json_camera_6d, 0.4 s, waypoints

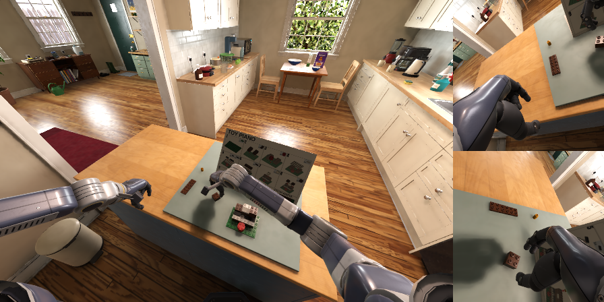R -40 183 708, 1 75 66, -51 -56 65, 45, tips 15 17 125, 24 77 126, 7 77 125, -10 40 66, -21 39 59. L -324 194 602, -1 75 66, -12 65 -75, 25, tips 14 -19 124, 15 -75 125, 6 -43 74, -10 -41 66, -21 -40 59. Base. Camera 1554, 0 -75 -66
{"right": {"position": [-0.040, 0.183, 0.708], "rotation": [-0.858, 0.344, -0.380, -0.513, -0.564, 0.648], "gripper": 0.045, "thumb": [0.015, 0.017, 0.125], "index": [0.024, 0.077, 0.126], "middle": [0.007, 0.077, 0.125], "ring": [-0.010, 0.040, 0.066], "little": [-0.021, 0.039, 0.059]}, "left": {"position": [-0.324, 0.194, 0.602], "rotation": [0.992, 0.088, -0.088, -0.124, 0.654, -0.746], "gripper": 0.025, "thumb": [0.014, -0.019, 0.124], "index": [0.015, -0.075, 0.125], "middle": [0.006, -0.043, 0.074], "ring": [-0.010, -0.041, 0.066], "little": [-0.021, -0.040, 0.059]}, "base": [0.000, 0.000, 0.000]}

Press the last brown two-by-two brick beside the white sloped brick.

{"right": {"position": [-0.050, 0.188, 0.722], "rotation": [-0.812, 0.387, -0.437, -0.584, -0.540, 0.607], "gripper": 0.045, "thumb": [0.015, 0.016, 0.125], "index": [0.024, 0.077, 0.125], "middle": [0.007, 0.077, 0.125], "ring": [-0.010, 0.040, 0.066], "little": [-0.021, 0.039, 0.059]}, "left": {"position": [-0.324, 0.194, 0.602], "rotation": [0.992, 0.088, -0.088, -0.124, 0.654, -0.746], "gripper": 0.025, "thumb": [0.014, -0.019, 0.124], "index": [0.015, -0.073, 0.125], "middle": [0.006, -0.044, 0.073], "ring": [-0.010, -0.041, 0.065], "little": [-0.021, -0.040, 0.059]}, "base": [0.000, 0.000, 0.000]}
